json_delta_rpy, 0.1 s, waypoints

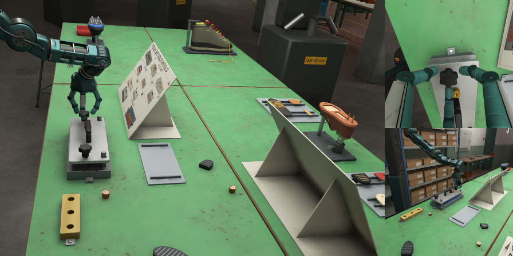R 515 -234 103, 0 0 -100, 14 -99 0, 50, tips 0 -33 152, 29 17 152, -29 17 153. Base. Camera -485 -1200 746, 80 40 -44, 49 -86 11

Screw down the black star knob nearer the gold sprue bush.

{"arm": {"position": {"x": -1.1, "y": 0.3, "z": -0.3}, "rotation": {"roll": -0.1, "pitch": 0.1, "yaw": 0.1}, "thumb": {"thumb_x": 0.0, "thumb_y": 0.7, "thumb_z": -0.1}, "index": {"index_x": 0.1, "index_y": 0.3, "index_z": 0.0}, "middle": {"middle_x": 0.0, "middle_y": 0.1, "middle_z": -0.1}}, "base": {"forward": -0.1, "left": 0.0, "turn_left": 0.0}}
